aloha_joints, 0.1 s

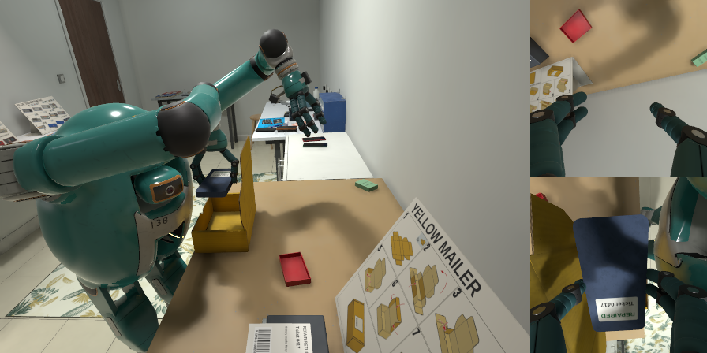R joints 122 9 -66 108 103 -91 -74, 198 144 1013, -1 -1 -100, -94 -33 1, 79, tips 0 -52 145, 12 43 147, -12 43 147. L joints 121 94 -72 124 97 -86 -31, 457 274 1153, 49 0 -87, -2 100 -1, 88, tips 0 53 145, 12 -52 146, -12 -52 147. Torso joints 449. Base. Camera 718 -500 1357, -45 80 -39, 89 46 -7
[2.119, 1.646, -1.260, 2.158, 1.690, -1.494, -0.532, 0.70, 0.000, 0.053, 0.145, 0.012, -0.052, 0.146, -0.012, -0.052, 0.147, 2.124, 0.161, -1.155, 1.884, 1.799, -1.592, -1.288, 0.62, 0.000, -0.052, 0.145, 0.012, 0.043, 0.147, -0.012, 0.043, 0.147, 0.449, 0.000, 0.000, 0.000]

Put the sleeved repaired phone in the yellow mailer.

[2.118, 1.646, -1.260, 2.158, 1.690, -1.493, -0.532, 0.70, 0.000, 0.053, 0.145, 0.012, -0.052, 0.147, -0.012, -0.052, 0.147, 2.092, 0.050, -1.234, 1.819, 1.704, -1.532, -1.305, 0.51, 0.000, -0.037, 0.145, 0.012, 0.031, 0.146, -0.012, 0.031, 0.146, 0.449, 0.000, 0.000, 0.000]
